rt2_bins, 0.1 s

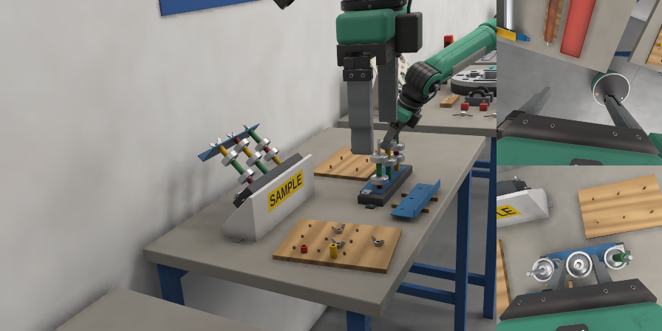R 573 -347 140, 46 -5 -88, -12 -99 0, 48. L 392 579 453, 0 0 -100, 0 -100 0, 110. Base. Camera 264 1134 611, 43 -84 -32, -90 -43 -10

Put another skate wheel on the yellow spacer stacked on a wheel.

0 128 128 128 128 128 128 167 128 128 128 128 128 128 0 128 128 128
